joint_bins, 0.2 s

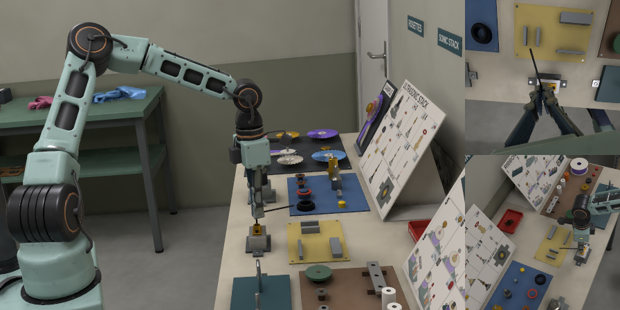R joints -66 43 -62 102 42 63 169, 483 185 82, 0 0 -100, 1 -100 0, 3. Torso joints 274. Base. Camera 131 -1048 646, 23 92 -31, 96 -27 -10

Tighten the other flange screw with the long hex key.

128 128 128 128 128 128 128 0 128 128 128 128
